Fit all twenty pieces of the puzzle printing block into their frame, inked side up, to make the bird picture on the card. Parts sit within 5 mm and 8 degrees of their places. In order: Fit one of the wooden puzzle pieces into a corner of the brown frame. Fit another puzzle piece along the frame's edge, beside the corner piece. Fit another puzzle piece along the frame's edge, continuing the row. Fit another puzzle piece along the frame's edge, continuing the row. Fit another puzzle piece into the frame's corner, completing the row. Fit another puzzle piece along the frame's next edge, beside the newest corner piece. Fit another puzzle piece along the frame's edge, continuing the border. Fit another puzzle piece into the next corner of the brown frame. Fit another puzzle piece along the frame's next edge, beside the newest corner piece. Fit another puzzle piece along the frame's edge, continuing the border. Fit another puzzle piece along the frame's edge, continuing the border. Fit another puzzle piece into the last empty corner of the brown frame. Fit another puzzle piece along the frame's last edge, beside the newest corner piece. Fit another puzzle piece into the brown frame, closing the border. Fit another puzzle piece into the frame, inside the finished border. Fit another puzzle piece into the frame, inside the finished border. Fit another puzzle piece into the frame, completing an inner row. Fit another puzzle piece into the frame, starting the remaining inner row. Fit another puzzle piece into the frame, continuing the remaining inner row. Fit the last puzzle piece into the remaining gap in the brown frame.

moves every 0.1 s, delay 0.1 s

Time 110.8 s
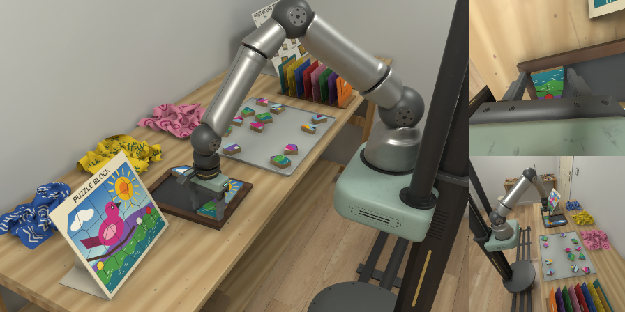C532 R484703507500600500417500556071e537578542

R514483517500505500500
R524489529500508500500
R533494541500510500500
R539498548500512500500
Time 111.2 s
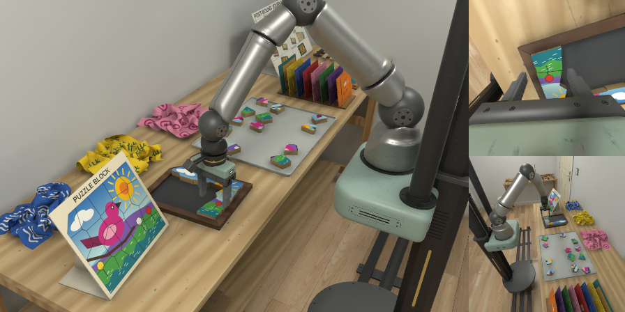C532 R492697517500600500422500563071e546569547

R541500551500513499500
R541500551500512499500
R541500551500512500500
R542500551500513500500
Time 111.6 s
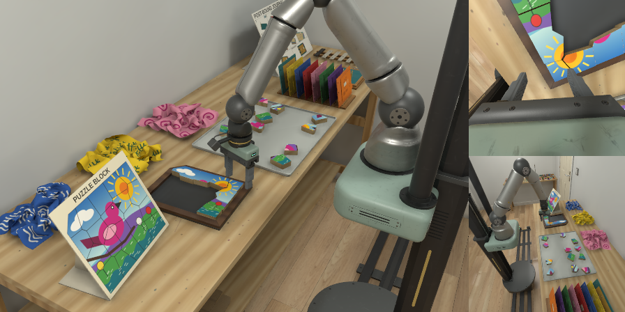C532 R510697539500600500436500576071e558561556

R541500551500513499500
R541501551500513499500
R540501549500512500500
R537502545500511500500
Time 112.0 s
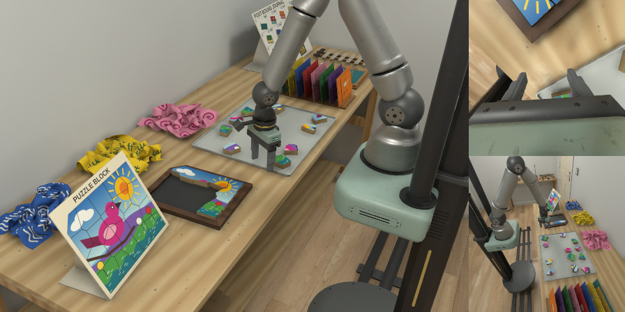C532 R528697562500600499452501588071e570557565

R527504533501508500500
R517506521501505499500
R507505510
R502503503500501500500
